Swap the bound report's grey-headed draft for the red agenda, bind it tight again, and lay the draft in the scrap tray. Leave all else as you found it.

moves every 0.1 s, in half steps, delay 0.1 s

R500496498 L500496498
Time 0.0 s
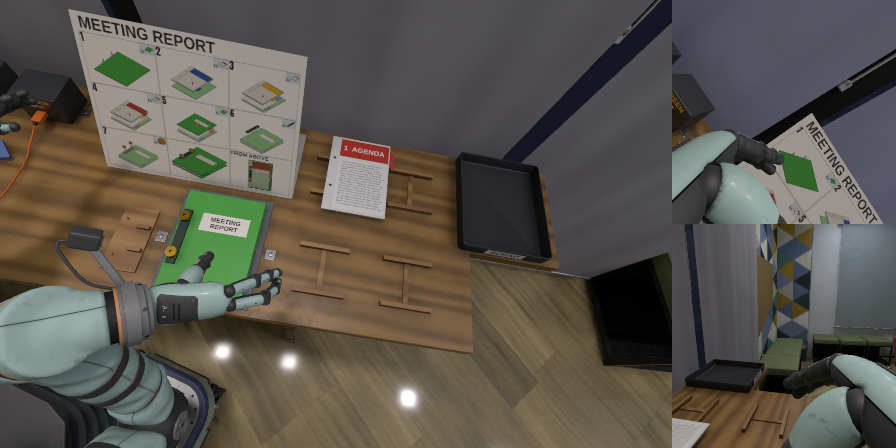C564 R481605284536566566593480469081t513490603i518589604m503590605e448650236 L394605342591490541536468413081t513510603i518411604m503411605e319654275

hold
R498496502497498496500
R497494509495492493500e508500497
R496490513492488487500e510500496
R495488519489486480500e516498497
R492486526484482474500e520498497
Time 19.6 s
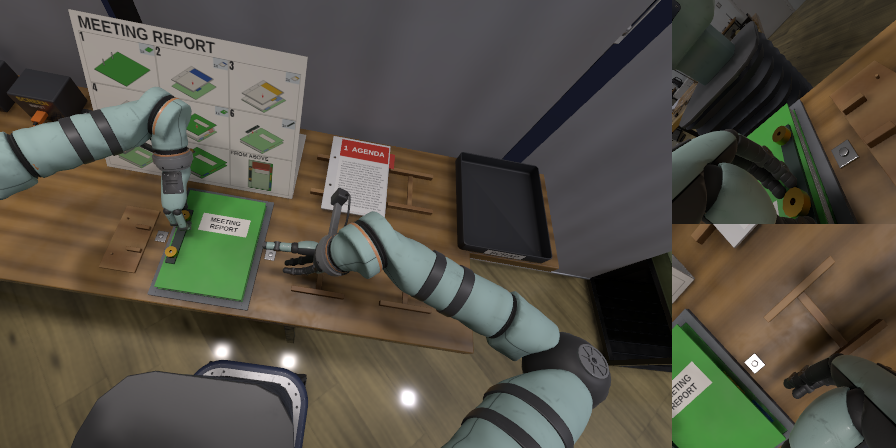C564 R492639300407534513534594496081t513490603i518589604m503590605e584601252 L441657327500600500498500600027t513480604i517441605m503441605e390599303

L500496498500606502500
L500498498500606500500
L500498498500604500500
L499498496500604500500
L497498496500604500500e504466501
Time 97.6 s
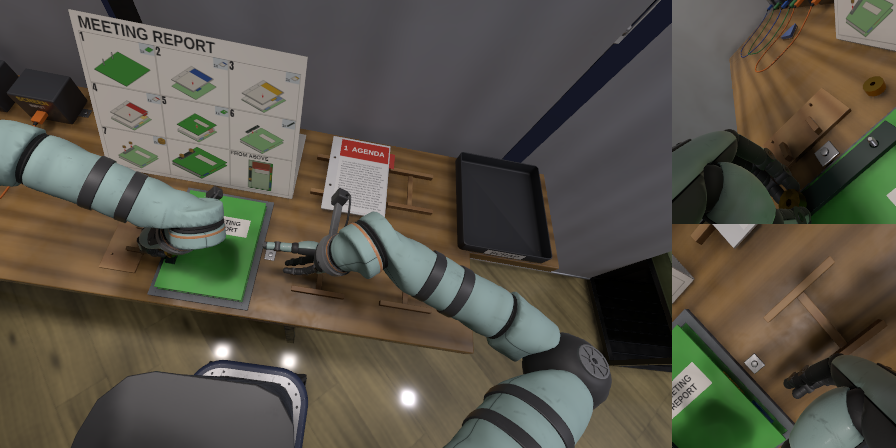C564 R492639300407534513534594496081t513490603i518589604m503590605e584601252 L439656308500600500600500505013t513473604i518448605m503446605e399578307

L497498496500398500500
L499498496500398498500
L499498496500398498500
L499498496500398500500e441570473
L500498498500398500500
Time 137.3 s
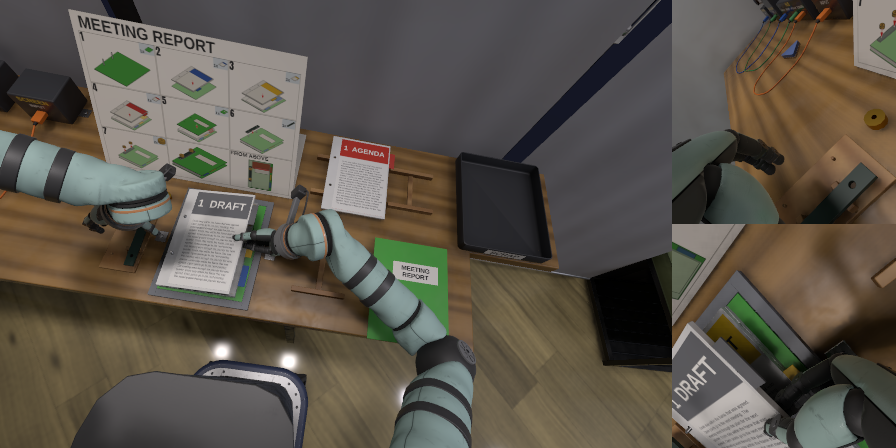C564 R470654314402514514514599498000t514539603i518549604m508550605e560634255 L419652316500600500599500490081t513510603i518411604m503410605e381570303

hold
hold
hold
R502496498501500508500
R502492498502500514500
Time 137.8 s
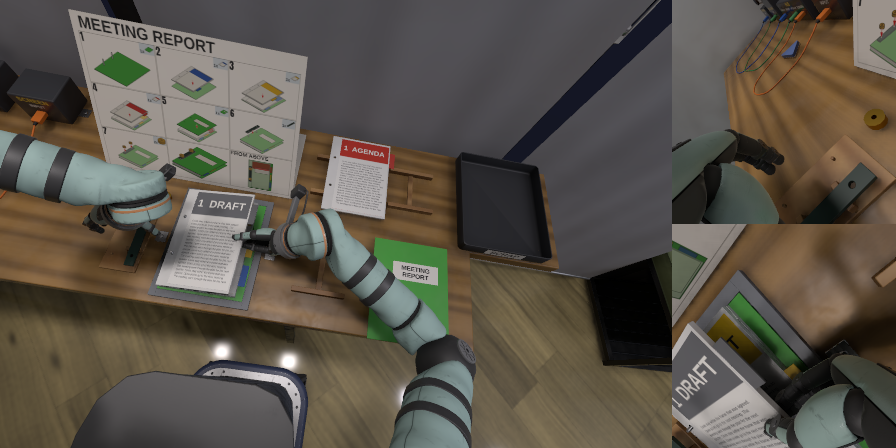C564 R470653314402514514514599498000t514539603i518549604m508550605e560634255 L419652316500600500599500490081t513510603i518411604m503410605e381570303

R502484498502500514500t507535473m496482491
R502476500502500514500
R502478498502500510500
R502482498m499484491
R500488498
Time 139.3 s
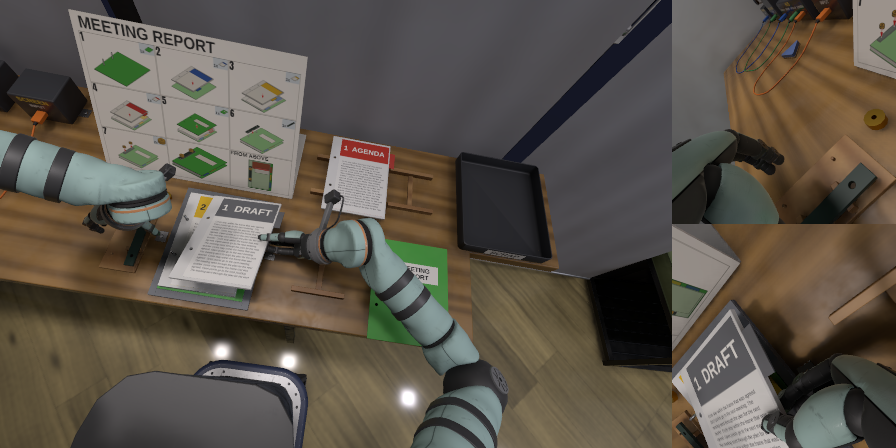C564 R485648311401506511507599508000t517539603i517551604m503547604e570632246 L419652316500600500599499490081t513510603i518411604m503410605e381570303

R602496479517494491500
R602496479517494491500t501534474m503491495
R596500480515494493500
R586508482513494494500
R568518485
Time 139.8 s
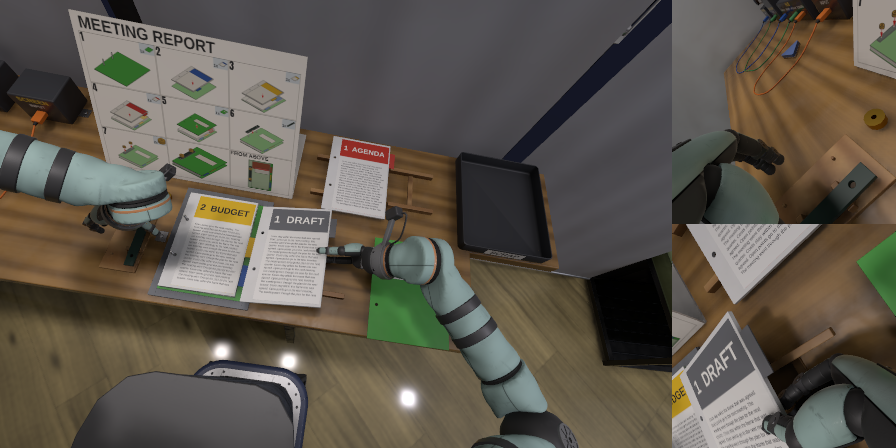C564 R514649305401513508514596524000t516539603i517551604m503547604e584623229 L419652316500600500599500490081t513510603i518411604m503410605e381570303

R551526488504498497500t500534474m501489494
R531526493
R515520495500500500500
R506514497
R500508498t499534474
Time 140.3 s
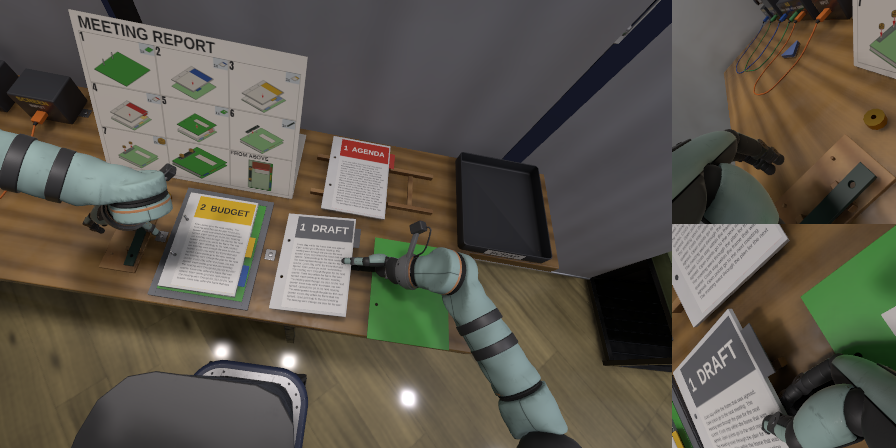C564 R524656303401514507516595526000t516539603i518551604m505548604e587621222 L419652316500600500599500490081t513510603i518411604m503410605e381570303

hold
hold
hold
hold
R498496498495502495500t498522487i499483492m499493496
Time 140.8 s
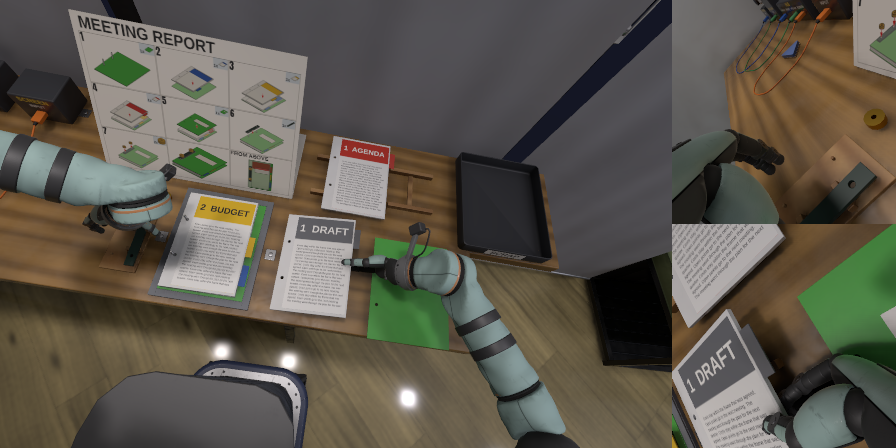C564 R524657303401515507516595526000t516539603i518551604m505548604e586621222 L419652316500600500599500490081t513510603i518411604m503410605e381570303

R498496498490506489500t499504498i500497499m500499499
R498494498483510484500t500499500i501501500m500501500e503488518
R496492499478510479500t501499500i501501500m501501500
R496492499478512477500t501499500i500502500m501501500
R496494499478512477500t500498500i500502500m501502500
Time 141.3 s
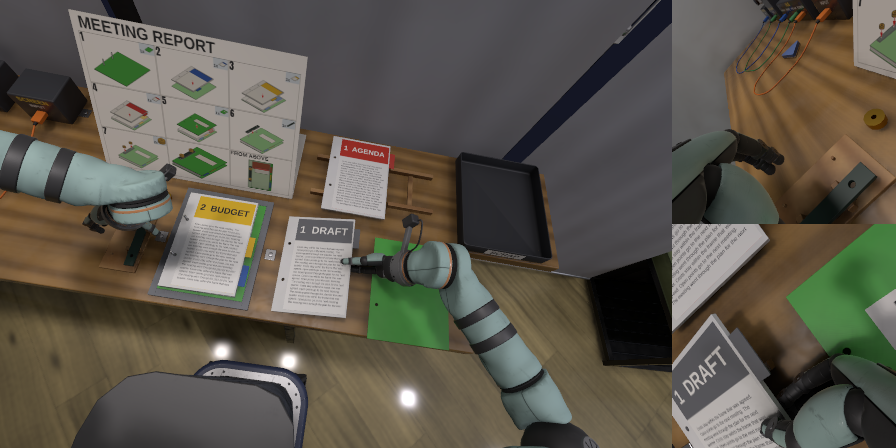C564 R524657303405529511531595511002t516536603i517553605m505550605e588617226 L419652316500600500599500490081t513510603i518411604m503410605e381570303

R498496498478510475500t499490500i500506500m500506500
R500496498479508473500t498488501m499507500
R500502500487506470500t497490501i500503501m498506500
R500506500493502467500i500500501m498504500
R502506498495500468500m498502500
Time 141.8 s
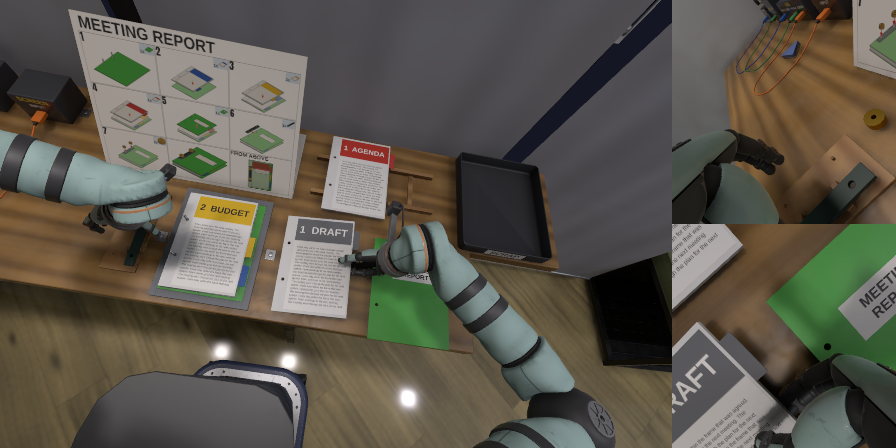C564 R525658304417555512554584492021t514525604i517559605m504559605e588610236 L419652316500600500599500490081t513510603i518411604m503410605e381570303

R504506497495500472500i500498500m499499500
R504506497496500476500m500497500
R506504497499500482500m500496500
R508500497500500490500
R512494496m500498500
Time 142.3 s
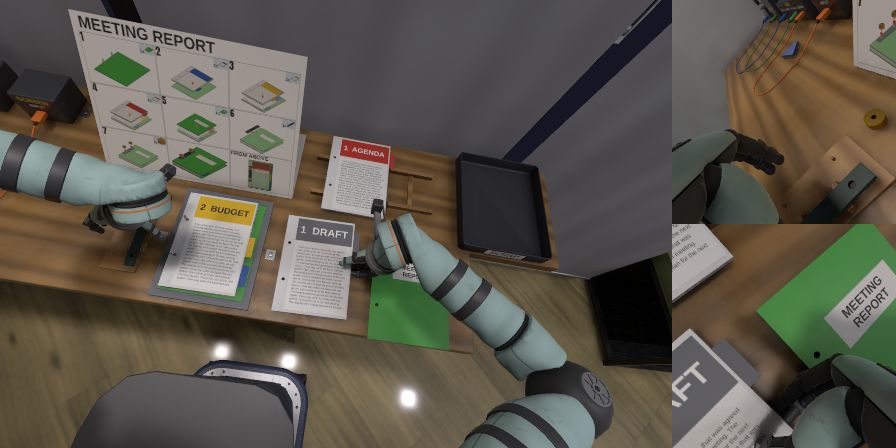C564 R527661303431572510571569490020t513524604i517557605m503557605e586606244 L419652316500600500599500490081t513510603i518411604m503410605e381570303

R513480496500500502500i500499500
R515466495501500508500i500498500
R515458495502500512500
R513454496502500512500
R510460496502498510500
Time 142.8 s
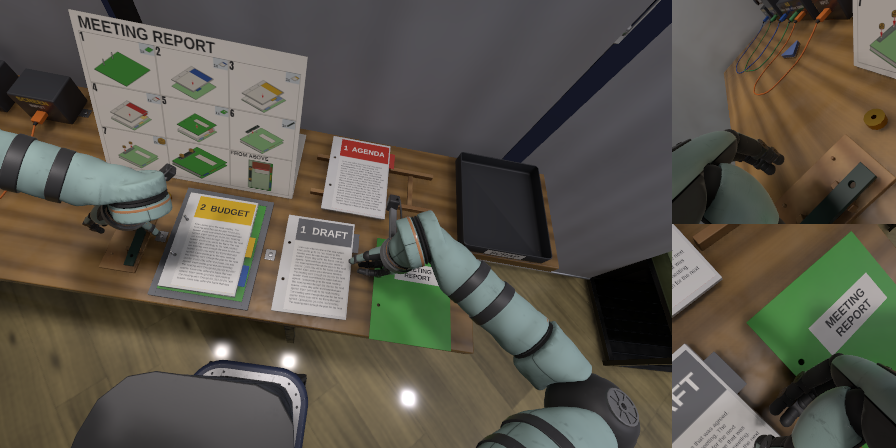C564 R531654303427568511567573490019t513524604i517555605m503555605e589602240 L419652316500600500599500490081t513510603i518411604m503410605e381570303

R506470497501498508500
R504484499
R500494498
hold
hold
hold
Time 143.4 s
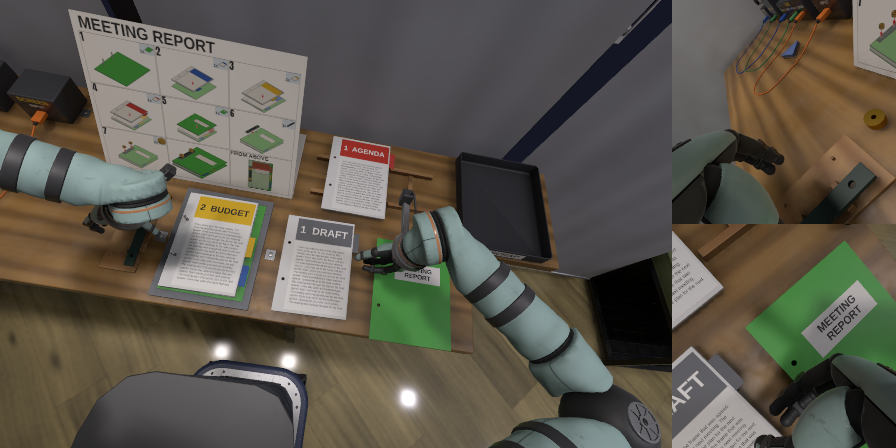C564 R532649303424565511564576491019t513524604i517555605m503555605e591599238 L419652316500600500599500490081t513510603i518411604m503410605e381570303

R500496498 L498496498
R500494498e501512504 L498494498e498506502
Re503516506 Le497510505
Re505516507 Le495512505
Re505514507 Le495512507
R498494498500500502500e508518509 Le495514507
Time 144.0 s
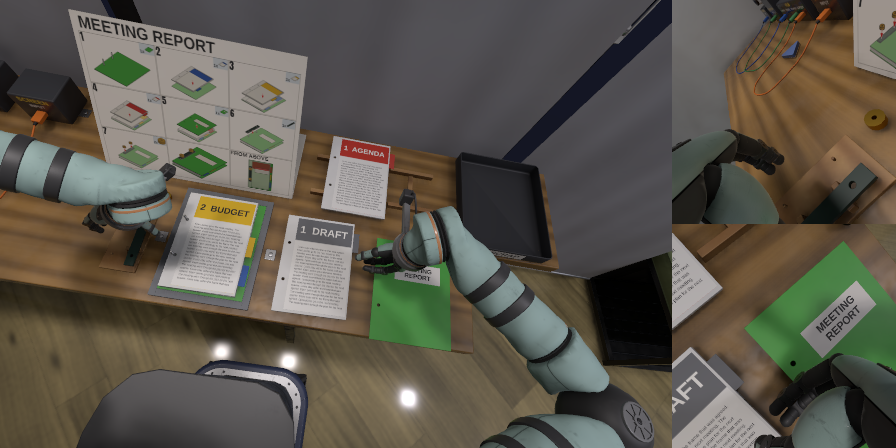C564 R532649303424565511564576491019t513524604i517555605m503555605e592601238 L419652316500600500599500490081t513510603i518411604m503410605e380572303

Re508520509 Le495514507
R498494498500500500500e508520511 Le493516507
R498494498e506520511 Le495518507
Re506520511 Le495518507
R498496498e506518509 Le497516507
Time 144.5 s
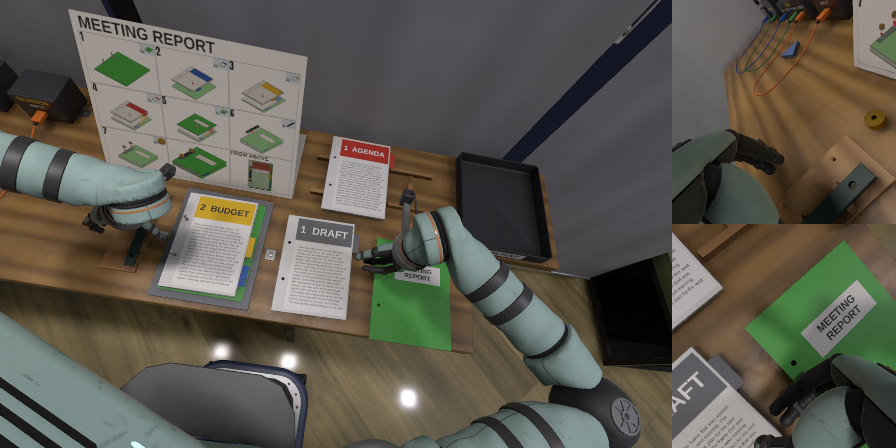C564 R532648303424564511564577491019t513524604i517555605m503555605e594606240 L419652316501600500599499490081t513510603i518411604m503410605e377576305

Re504520510 Le497518507
R500498498e503516508 L500498498e499514504
Re501512508 Le501512506
L498500498
hold
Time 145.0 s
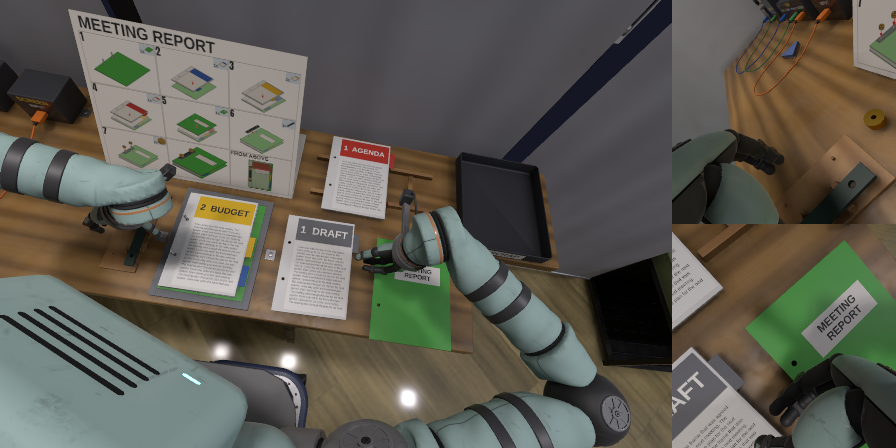C564 R532649303424564511564577491019t513524604i517555605m503555605e595610241 L419652316501600500599499490081t513510603i518411604m503410605e376580306

hold
hold
hold
hold
R504496510t499497500i500503500m500503500
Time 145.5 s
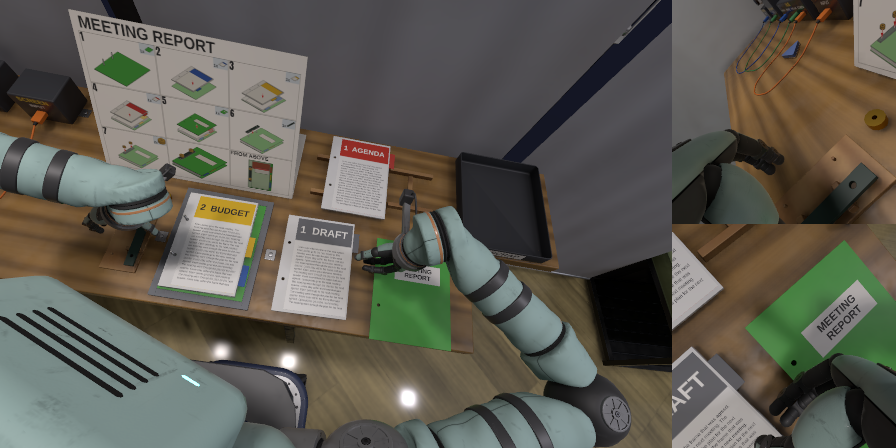C564 R532649303424564511564577491019t513524604i517555605m503555605e595610241 L419652316500600500599500490081t513510603i518411604m503410605e376580306

R510494523
R517492544
R527490565
R531492580
R535496588
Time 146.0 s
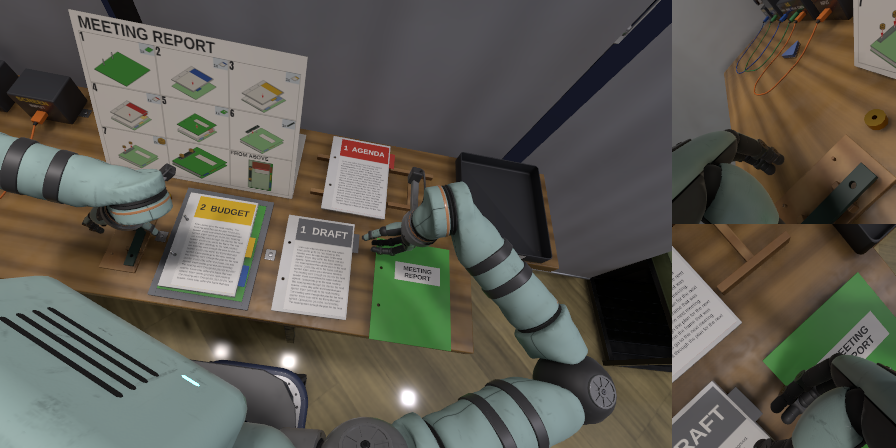C564 R538647317424564510563577491024t512521604i517558605m503558605e592611250 L419652316500600500599500490081t513510603i518411604m503410605e376580306

R537500593
R540500595
R540500595e461508573
R537502593
R535502590
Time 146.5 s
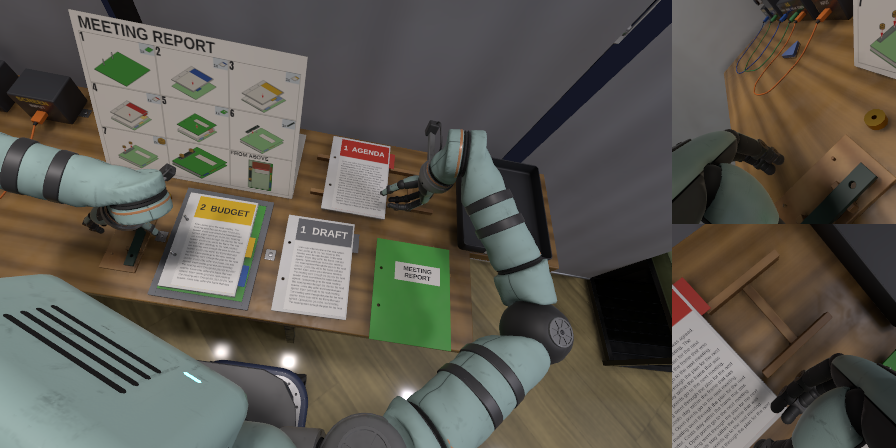C564 R548648341424564510563577491024t512521604i517558605m503558605e586612265 L419652316500600500599500490081t513510603i518411604m503410605e376580306

R534498582
R524498561502502498500
R514498538
R507498517
hold
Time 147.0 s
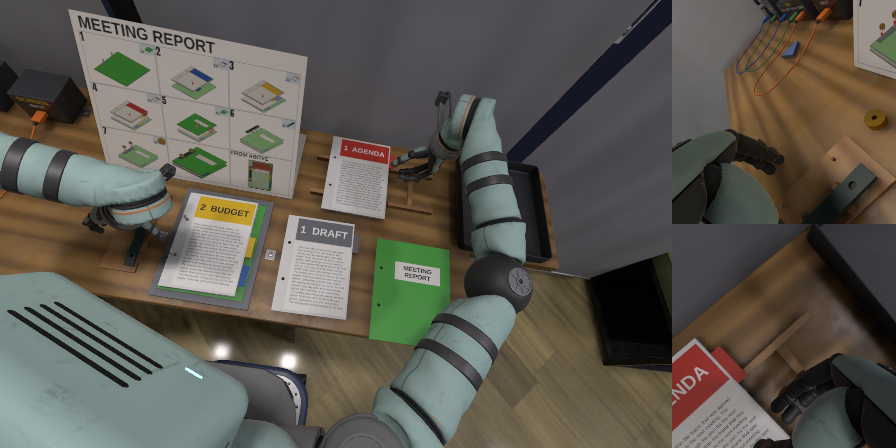C564 R555649359424564510563577490024t512521604i517558605m503558605e573609280 L419652316500600500599500490081t513510603i518411604m503410605e376580306

hold
hold
L500498498
R498504498499500494500
R494514499500500486500
R489526498498500476500
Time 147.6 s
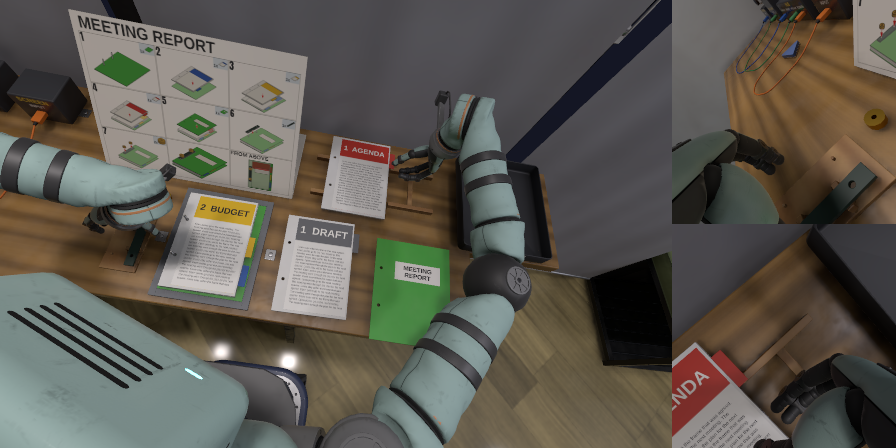C564 R555650359426567510566574490024t512521604i517558605m503558605e572610281 L419652316500600500599500490081t513510603i518411604m503410605e376580306

R486534498497500472500
R486534498498500474500
R488532498496502478500
R490526500497502484500
R490522500498500490500
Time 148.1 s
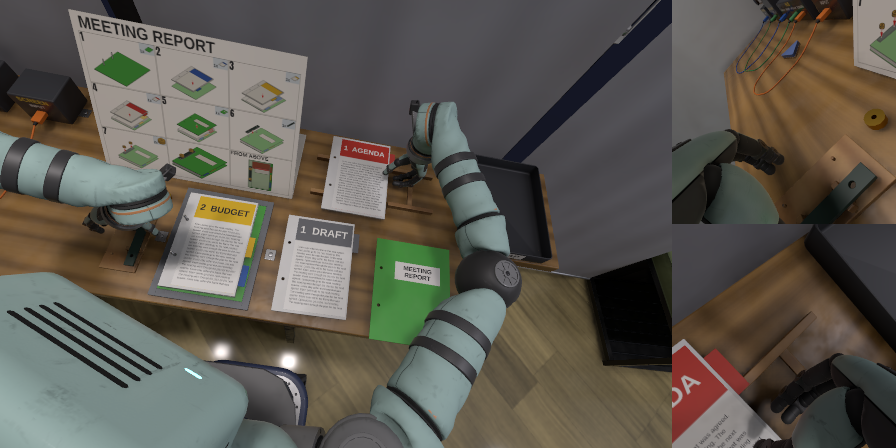C564 R553659359442581509580559488024t512521604i517558605m503558605e570611283 L419652316500600500599500490081t513510603i518411604m503410605e376580306

R488514498
R486506498500500498500
R484502499
R482502501
R486500500
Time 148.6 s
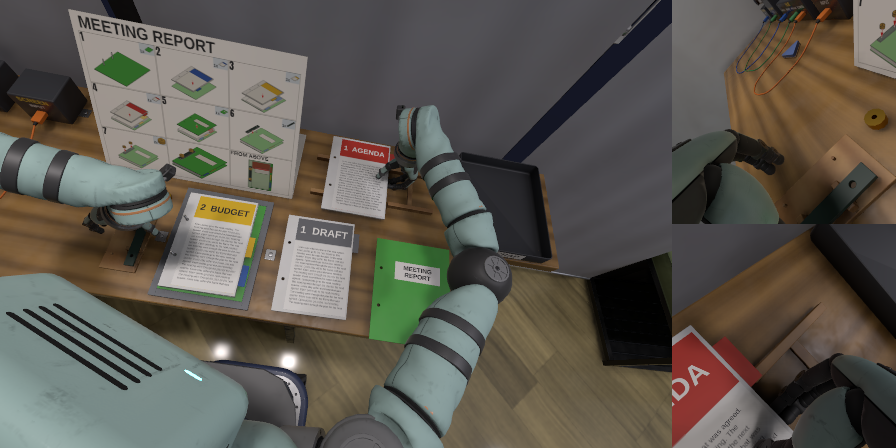C564 R550663360446584508583554488024t512521604i517557605m503557605e568613285 L419652316500600500599500490081t513510603i518411604m503410605e376580306

R490500500
Ri501502500
hold
hold
Rt500505500i500497500m500496500
hold
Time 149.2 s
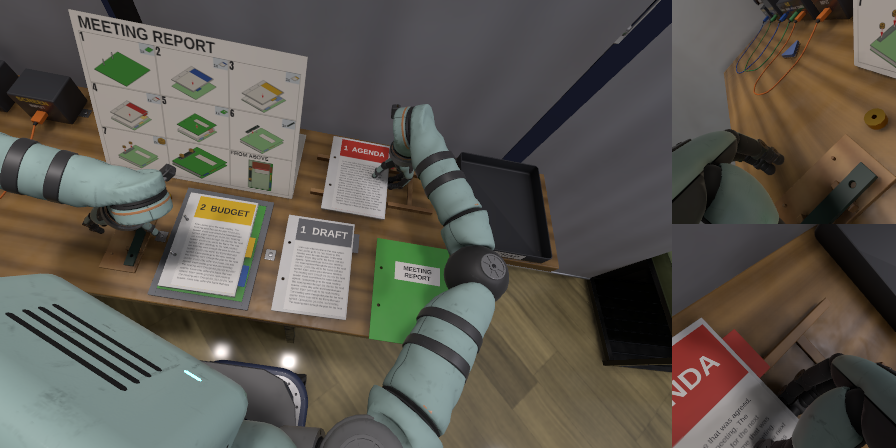C564 R548663360447584508583554488024t512521604i518557605m503557605e567613285 L419652316500600500599500490081t513510603i518411604m503410605e376580306

R500500498i500496500m500496500
R501498496t500499500i500502500m500496500
Rm500496500
R501496496500500502500m500496500
Rm500495500
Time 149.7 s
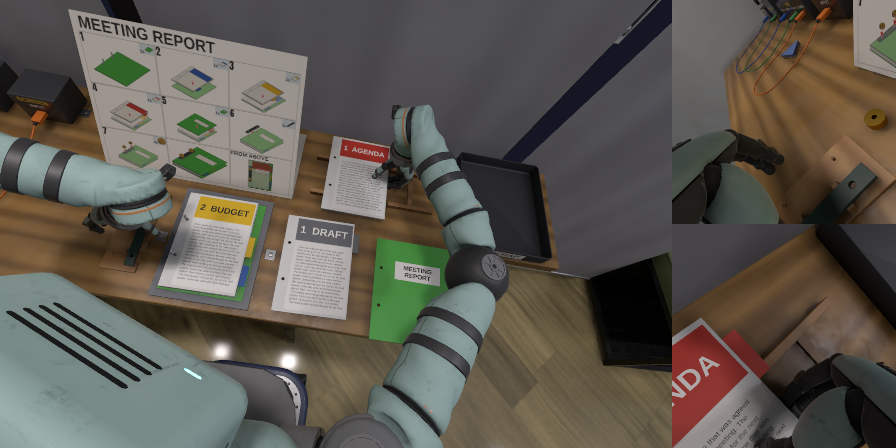C564 R548663360446584508583555488019t512522605i518556605m503551605e568613285 L419652316500600500599500490081t513510603i518411604m503410605e376580306

R501496496t501503500i500501501m501500500
R501496496t501507499i500498500m500500499
R501496496500500502500t501510498i500496499m500499499
R501496496501500508500m500497499
R500496498504500513500i500496499m500495498
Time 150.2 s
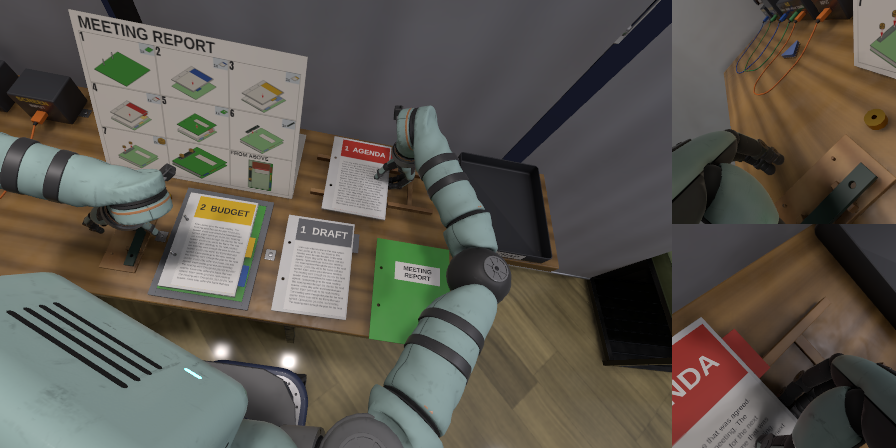C564 R549663359444583508582556488014t513526604i518555605m503551605e568613284 L419652316500600500599500490081t513510603i518411604m503410605e376580306

R498496498505500519500
R497498496504500524500
R497496496504500526500m500496499
R497494496504500526500t500504499
R498494498505498528500e498524498
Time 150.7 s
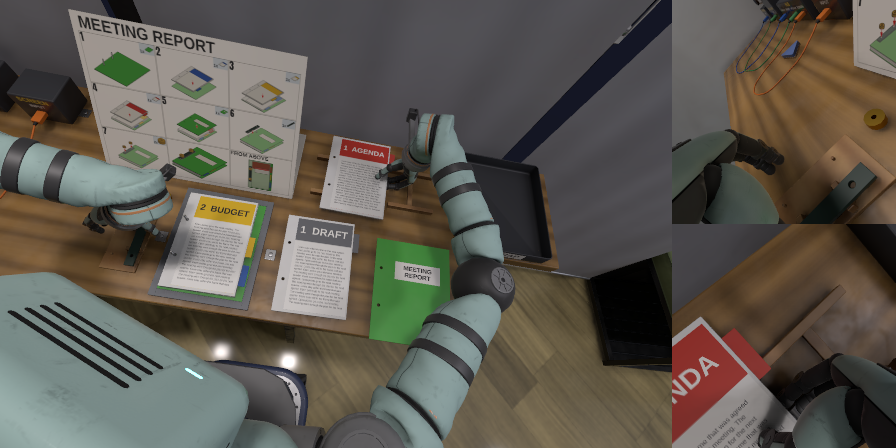C564 R548663359428569511568573490008t513529603i518551604m503548605e571616282 L419652316500600500599500490081t513510603i518411604m503410605e376580306

R500494498505500530500i500499500m500496499
R497492496503500530500t499502500
R497490496505500530500i500499500
R496492499504500524500t499502500i500498500m501496498
R498494498503500516500t500503499
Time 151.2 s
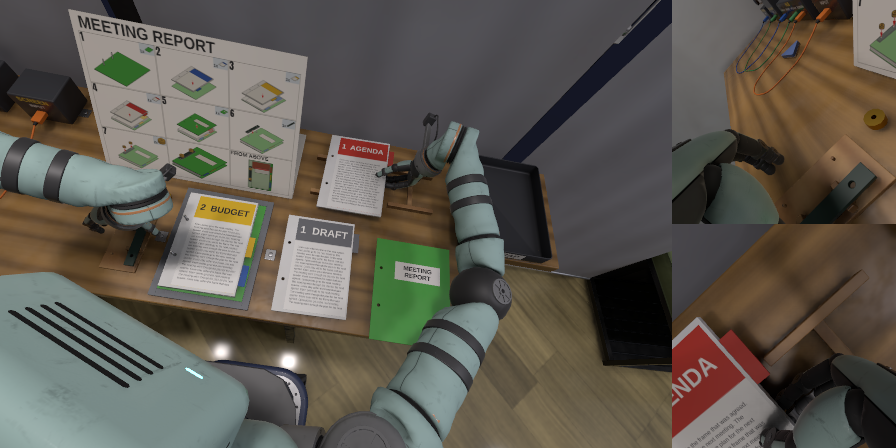C564 R547661360412546513546589494005t512530604i518550604m503546605e573621279 L419652316500600500599500490081t513510603i518411604m503410605e376580306

R497494496502500510500
R497494496t500503499
Ri500499500m500496499
hold
hold
Rt500503499
